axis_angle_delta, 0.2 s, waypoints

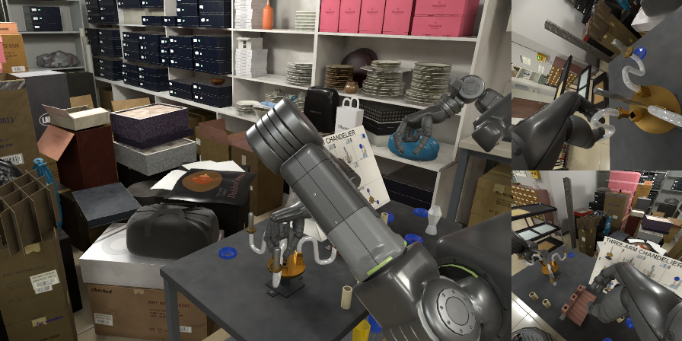R 490 -256 333, -22 45 -86, 90 43 0, 23, tips 15 28 125, 23 66 125, 6 66 126, -10 40 66, -21 39 59. L 456 186 154, -22 30 -93, -71 -70 -6, 3, tips 15 -36 124, 24 -54 126, 6 -54 125, -10 -43 55, -22 -42 51. Base. Camera -192 635 666, 81 -47 -36, -50 -87 1

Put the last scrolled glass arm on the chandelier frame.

right position: 0.0 0.0 0.0; gripper: 2.3; thumb: 0.0 0.0 0.0; index: 0.0 0.1 0.0; middle: 0.0 0.0 0.0; ring: 0.0 0.0 0.0; little: 0.0 0.0 0.0
left position: 0.0 0.0 0.1; rotation: 0.39 0.64 -0.67 0.1; gripper: 0.0; thumb: 0.2 -1.5 -0.5; index: -0.3 1.1 -0.4; middle: 0.0 0.7 -0.3; ring: 0.0 0.0 0.0; little: 0.1 0.1 0.0
